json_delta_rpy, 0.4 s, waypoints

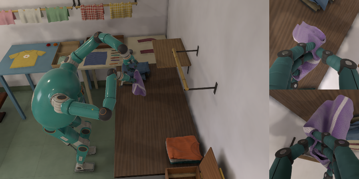R 586 -3 1066, 66 37 -66, -69 65 -32, 0, tips 0 -9 145, 12 5 147, -12 5 148. L 590 96 1110, 30 22 -93, 86 36 36, 2, tips 0 12 144, 12 -5 146, -12 -9 145. Base. Camera 565 -1330 2170, 1 74 -67, 100 -6 -5

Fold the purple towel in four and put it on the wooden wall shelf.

{"right": {"position": {"x": -3.9, "y": -5.7, "z": 15.9}, "rotation": {"roll": -9.2, "pitch": 1.9, "yaw": 5.5}, "thumb": {"thumb_x": 0.0, "thumb_y": 18.0, "thumb_z": -9.4}, "index": {"index_x": 0.0, "index_y": -15.4, "index_z": -7.6}, "middle": {"middle_x": 0.0, "middle_y": -16.2, "middle_z": -8.4}}, "left": {"position": {"x": -1.6, "y": 3.9, "z": 1.5}, "rotation": {"roll": -0.8, "pitch": -1.1, "yaw": -7.5}, "grip": 0.00, "thumb": {"thumb_x": 0.0, "thumb_y": -12.8, "thumb_z": -6.2}, "index": {"index_x": 0.0, "index_y": 13.0, "index_z": -6.1}, "middle": {"middle_x": 0.0, "middle_y": 7.6, "middle_z": -3.2}}, "base": {"forward": 0.2, "left": 0.2, "turn_left": 0.0}}
